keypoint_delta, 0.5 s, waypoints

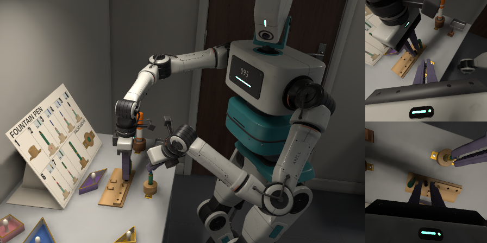R -150 743 1017, 0 100 0, 3 0 -100, 26. L -56 676 970, -36 77 52, 82 0 58, 6. Camera 782, 3 45 89, 100 -7 0

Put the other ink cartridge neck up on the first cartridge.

R500507500 L500507501514500508487500490
